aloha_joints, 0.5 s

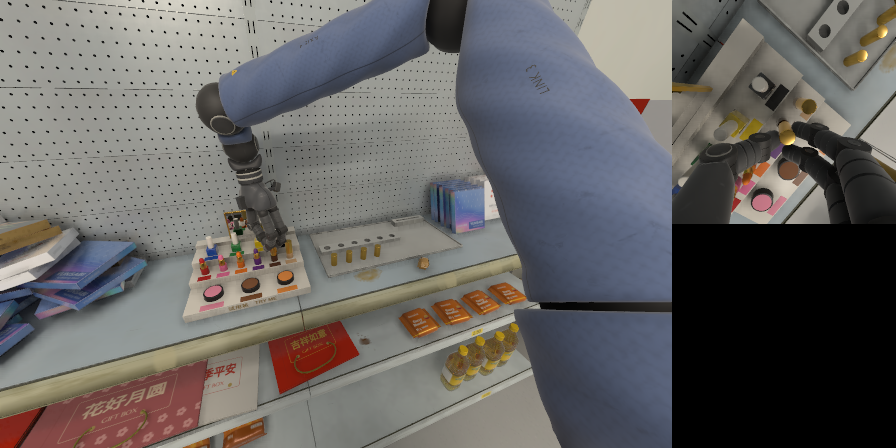R joints 134 13 -122 102 -69 40 -44, 710 -16 105, -5 -9 -99, -81 -58 10, 5, tips 0 -14 176, 15 19 178, -15 8 174. Torso joints 527. Base. Head -18 28. Camera 143 -31 451, 84 -27 -47, -31 -95 0
[2.340, 0.234, -2.133, 1.780, -1.198, 0.695, -0.774, 0.04, 0.000, -0.014, 0.176, 0.015, 0.019, 0.178, -0.015, 0.008, 0.174, 0.527, 0.000, 0.000, 0.000, -0.316, 0.487]

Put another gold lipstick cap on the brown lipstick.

[2.334, 0.232, -2.140, 1.789, -1.180, 0.684, -0.760, 0.00, 0.000, -0.005, 0.172, 0.015, 0.004, 0.172, -0.015, 0.009, 0.175, 0.527, 0.000, 0.000, 0.000, -0.315, 0.487]
